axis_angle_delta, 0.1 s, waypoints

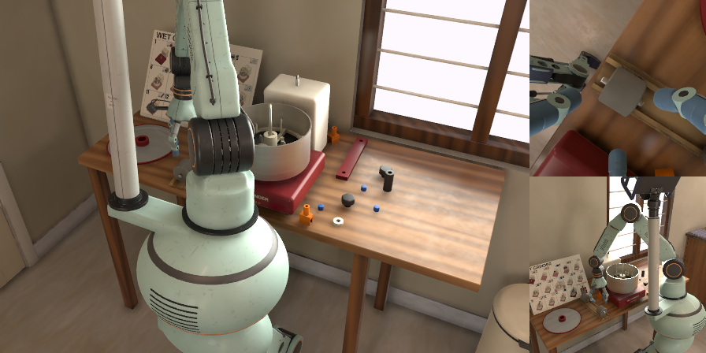R 251 301 115, -20 2 -98, 98 9 -20, 72, tips 0 -44 147, 38 22 147, -38 22 147. Base. Camera -789 -484 979, 71 36 -61, 44 -90 -2

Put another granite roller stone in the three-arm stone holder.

position: 0.0 0.0 -2.5; rotation: 0.80 -0.60 -0.05 0.1; gripper: 7.1; thumb: 0.0 0.1 -0.1; index: -0.1 0.0 -0.1; middle: 0.0 0.0 0.0
base: 0.0 0.0 0.0
